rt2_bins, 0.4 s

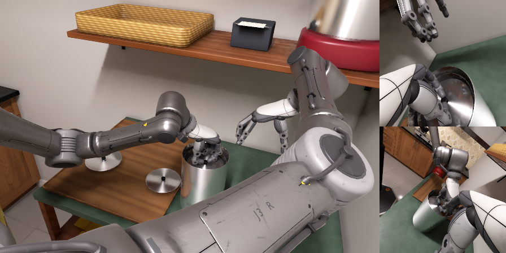R 728 -25 299, 0 0 -100, -45 89 0, 104, tips 9 -10 133, 25 113 135, 6 113 135, -12 113 131. L 660 116 182, 3 -1 -100, -93 36 -3, 4, tips 17 -35 122, 20 -61 123, 7 -49 67, -11 -46 60. Base. Camera 153 -344 733, 58 62 -52, 75 -66 5

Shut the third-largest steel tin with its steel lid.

0 128 128 128 128 128 128 1 128 128 128 128 128 128 128 128 128 128 128 128 128 128 128 128 128 128 240 127 139 131 127 117 134 128 128 128 128 128 128 128 128 128
